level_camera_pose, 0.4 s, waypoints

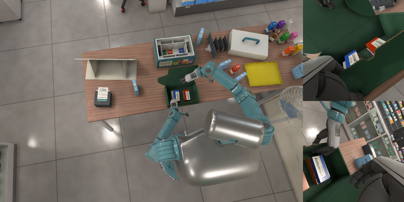R 261 1319 571, -12 95 28, -92 0 -38, 48, tips 15 16 124, 21 78 126, 4 78 125. L 191 1480 422, 16 98 11, 18 8 -98, 0, tips 15 -37 124, 22 -50 125, 4 -50 124. Base. Camera 2278, 0 96 30, 100 0 0
R565830393488595528408500462048t500500500i500500500m500500500 L548870355516598511518508402000t500500500i500500500m500500500 B500500500

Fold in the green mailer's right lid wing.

Rt500499500 L547873355516598510518507402000t501488496i499505498m500503499
